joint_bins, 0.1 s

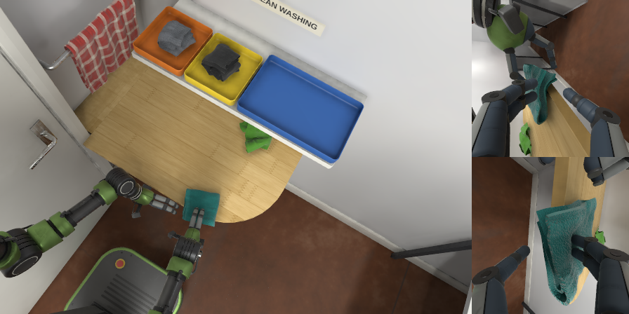R joints -12 -17 97 2 -66 -7, 462 -126 -7, 77 25 -59, 56 19 81, 64, tips 0 -41 146, 12 40 146, -12 40 147. L joints -15 -6 89 21 -73 -68, 437 -23 24, 19 -86 -47, -10 46 -88, 39, tips 0 29 145, 12 -28 147, -12 -28 147. Torso joints 708. Base. Camera 256 -249 1284, 36 9 -93, 50 -86 11

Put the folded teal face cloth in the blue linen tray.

129 126 126 130 140 126 121 128 131 128 128 128 128 128 128 128 128 128 128 128 128 128 80 128 128 128 128 128 128 128 128 128 128 128 128 128
